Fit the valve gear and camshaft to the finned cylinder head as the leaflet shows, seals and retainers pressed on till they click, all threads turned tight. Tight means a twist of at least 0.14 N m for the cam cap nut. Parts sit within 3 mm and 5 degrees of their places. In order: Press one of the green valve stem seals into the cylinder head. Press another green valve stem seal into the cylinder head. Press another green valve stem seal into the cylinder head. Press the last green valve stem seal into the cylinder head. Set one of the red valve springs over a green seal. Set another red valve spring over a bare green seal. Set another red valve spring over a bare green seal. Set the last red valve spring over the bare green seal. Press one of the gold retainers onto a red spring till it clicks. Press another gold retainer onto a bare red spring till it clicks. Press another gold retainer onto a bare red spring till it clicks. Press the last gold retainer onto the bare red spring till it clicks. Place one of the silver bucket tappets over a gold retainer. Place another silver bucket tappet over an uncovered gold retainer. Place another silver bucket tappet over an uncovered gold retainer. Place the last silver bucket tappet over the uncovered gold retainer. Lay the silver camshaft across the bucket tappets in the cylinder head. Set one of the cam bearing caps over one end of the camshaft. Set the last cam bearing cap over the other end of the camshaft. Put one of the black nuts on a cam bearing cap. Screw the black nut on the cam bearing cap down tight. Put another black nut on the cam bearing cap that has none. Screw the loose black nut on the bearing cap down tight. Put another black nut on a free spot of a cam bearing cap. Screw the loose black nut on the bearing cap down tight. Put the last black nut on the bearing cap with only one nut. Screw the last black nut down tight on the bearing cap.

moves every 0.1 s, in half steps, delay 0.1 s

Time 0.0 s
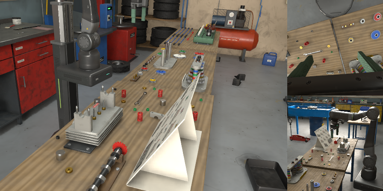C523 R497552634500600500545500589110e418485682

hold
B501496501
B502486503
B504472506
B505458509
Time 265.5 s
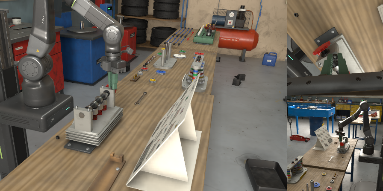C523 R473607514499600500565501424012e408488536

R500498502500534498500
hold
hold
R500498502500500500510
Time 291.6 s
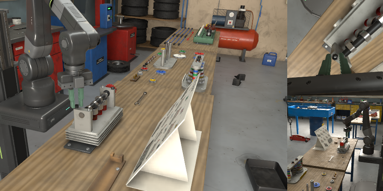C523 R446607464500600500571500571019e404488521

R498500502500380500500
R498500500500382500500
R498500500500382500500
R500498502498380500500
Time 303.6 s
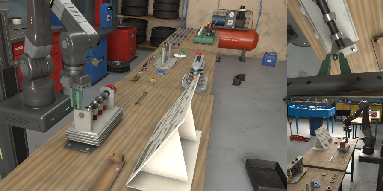C523 R446607464500600500587500451019e404488521

R500500502500382500500
R500498500500380500500
R500498500500380500500
R500500502500382500500
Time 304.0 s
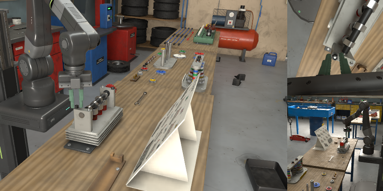C523 R446607464500600500589500545019e404488521

R498500502500382500500
R498500502500380500500
R498498502500380500500
R500498502500382500500
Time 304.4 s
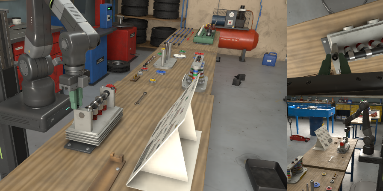C523 R446608464500600500523499597019e404489521

R500498500500382500500
R500500500500380500500
R500500500498380500500
R500500502498382500500
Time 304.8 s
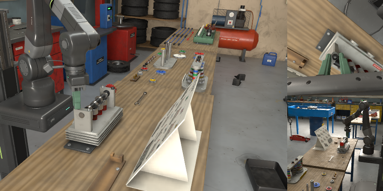C523 R446608464500600500440500580019e404489520

R498498502500382500500
R498498502500382500500
R500498500500382500500
R500500502500388500481
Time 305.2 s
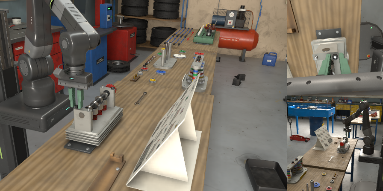C523 R446607464500600500402500517019e404489521

R500500502500428500500
hold
hold
R498500500500500500500
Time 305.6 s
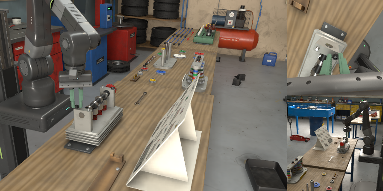C523 R446607464500600500403500475013e404489521

hold
R500500500500508500500
R500500500500548500500
R500500500500592500500
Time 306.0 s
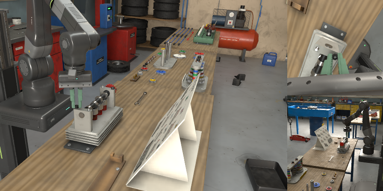C523 R446607464500600500401500489012e404489521

R500500500500614500500
R500500500500618500500
R500500502500620500500
R498500502500620500500
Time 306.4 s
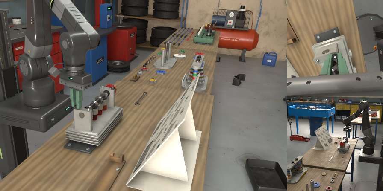C523 R446608464500600500426500567012e404489520

R498500502500618500500
R498500502500618500500
R498500502500620500500
R498500502500620500500
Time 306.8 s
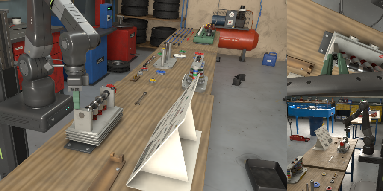C523 R446608464500600500493500600012e404489520

R498500502500618500500
R498500502500618500500
R498500502500620500500
R498500502500620500500
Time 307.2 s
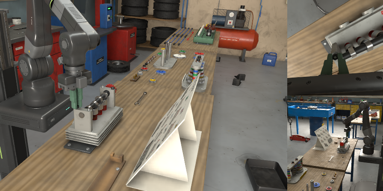C523 R446608464500600500572500569012e404489521

R498500504500618500500
R500500504500618500500
R500500504500620500500
R500500504500620500500
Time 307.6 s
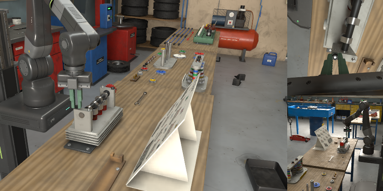C523 R446608464500600500599500489012e404489521

R500500504500618500500
R500500502500618500500
R500500502500618498500
R500500502500620498500
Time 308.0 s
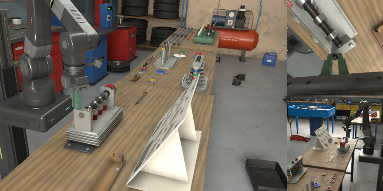C523 R446608464500600500547500412012e404489521

R500500502500620500500
R500500502500610500500
R500500502500570500500
hold
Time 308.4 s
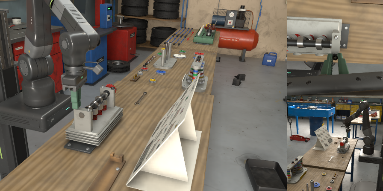C523 R446608464500600500478500402012e404489521

R500500502500504500500
hold
R500500502500500500510
R500500502500500500507
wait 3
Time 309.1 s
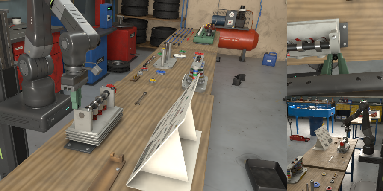C523 R446608464500600500474500404019e404489521

hold
R500498500500492500500
R500498500500452500500
R500500502500408498500
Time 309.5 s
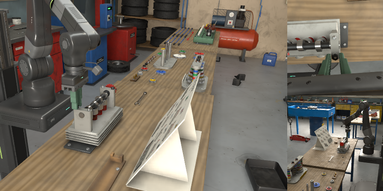C523 R446608464500600500480500402019e405489521

R500500502500386498500
R498498502500382500500
R498498502500382500500
R500500502500380500500
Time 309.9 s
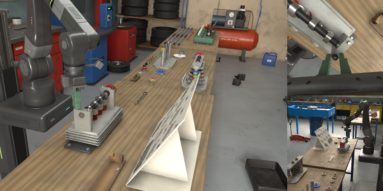C523 R446608464500600500558500418019e404489521

R500500500500380500500
R500500500500382500500
R500498502500382500500
R500498502500380500500
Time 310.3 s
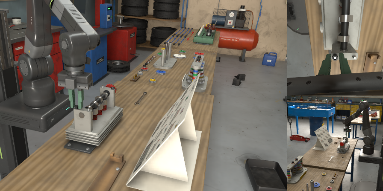C523 R446608464500600500600500491019e404489520

R498498502500380500500
R498500500500382500500
R500500500500382500500
R500500500500380500500
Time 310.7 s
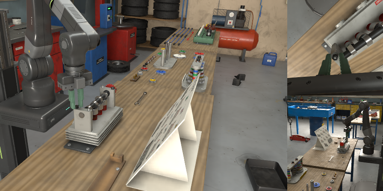C523 R446608464500600501571500571019e404489520

R500498502500380500500
R498498502500382500500
R498498502500382500500
R500500502500382498500
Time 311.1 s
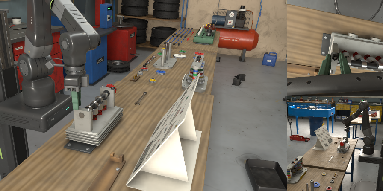C523 R446608464499600501480499598019e405489520

R500500502500380498500
R498500500498380500500
R498498500498382500500
R500498502500382500500
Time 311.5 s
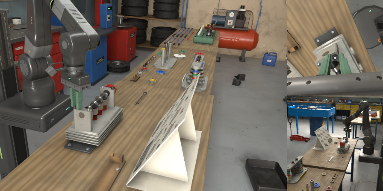C523 R446608464500600500418500557019e405489520

R500500502500380500500
R500500502500388500481
R500500500500430500500
R500498500500474500500
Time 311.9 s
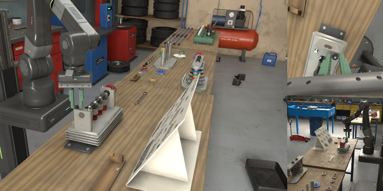C523 R446608464500600500402500479019e405489521

hold
hold
hold
R500498502500508500500
R500498502500546500500
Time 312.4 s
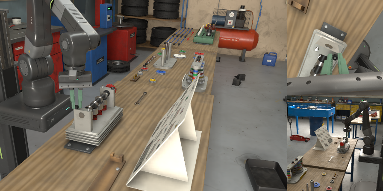C523 R446608464500600500403500475012e405489520

R500498502500588500500
R500498502500610500500
R500498502500612500500
R500498502500612500500
